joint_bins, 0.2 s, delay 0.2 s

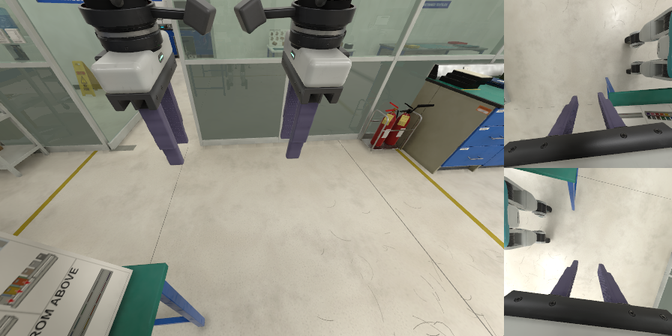R joints 137 27 -110 97 -56 86 -27, 440 -107 355, 13 1 -99, 99 -1 13, 46. L joints 130 29 -101 97 -62 92 -24, 441 108 356, 14 0 -99, -99 0 -14, 46. Torso joints 396. Base. Head -5 42. Camera 156 -7 551, 74 -7 -67, -9 -100 0

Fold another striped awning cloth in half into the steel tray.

128 128 128 128 128 128 128 92 128 128 128 128 128 128 128 92 128 96 128 128 128 128
